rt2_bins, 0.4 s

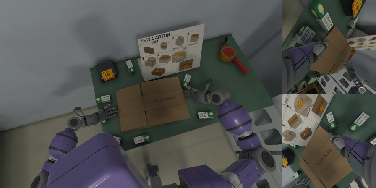R 481 -295 153, 15 91 -39, 38 -42 -82, 30, tips 55 104 74, 27 143 96, 5 154 101, -17 145 97. L 460 89 112, -8 -97 23, -41 24 88, 30, tips 55 -104 75, 27 -143 96, 5 -154 101, -17 -145 97. Base. Camera 222 -23 987, 35 -6 -94, -17 -99 0

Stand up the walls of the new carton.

0 132 155 149 90 126 112 220 128 128 128 128 128 128 128 127 129 128 128 129 128 131 128 128 128 128 178 128 128 128 128 128 128 128 128 128 127 128 129 128 128 128
